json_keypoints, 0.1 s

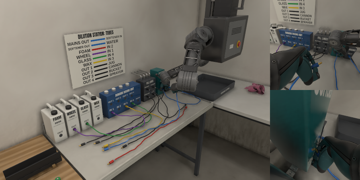R 509 -1 42, 38 15 -91, 11 -99 -11, 0, tips 19 43 105, 20 52 106, 6 45 62, -10 44 56. L 234 145 162, 31 -52 -80, -86 -51 -1, 2, tips 19 -34 106, 18 -57 107, 6 -45 62, -10 -44 55. Base. Camera -599 1339 789, 68 -62 -39, -68 -73 -3
{"right": {"points": [462.7, -19.1, 151.1, 507.5, 8.5, 42.8, 509.7, -11.2, 40.6], "thumb": [19.2, 42.6, 105.1], "index": [19.6, 52.2, 106.1], "middle": [6.4, 45.3, 62.0], "ring": [-10.1, 43.5, 55.8]}, "left": {"points": [196.2, 207.2, 258.1, 224.2, 139.7, 162.3, 243.2, 150.9, 162.5], "thumb": [18.9, -34.0, 106.1], "index": [18.5, -57.3, 107.4], "middle": [6.4, -44.9, 62.5], "ring": [-10.0, -43.8, 55.4]}, "base": [0.0, 0.0, 0.000]}

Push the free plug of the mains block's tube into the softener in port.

{"right": {"points": [441.6, -19.9, 147.4, 486.0, 7.0, 38.7, 488.3, -12.7, 36.6], "thumb": [21.1, 59.5, 93.1], "index": [22.4, 36.5, 95.0], "middle": [6.5, 44.7, 62.7], "ring": [-10.6, 43.5, 55.3]}, "left": {"points": [196.7, 207.4, 258.5, 225.7, 140.5, 162.6, 242.9, 150.6, 162.8], "thumb": [19.7, -42.9, 102.1], "index": [19.6, -49.0, 103.0], "middle": [6.4, -44.8, 62.6], "ring": [-9.9, -43.7, 55.4]}, "base": [0.1, 0.0, 0.000]}
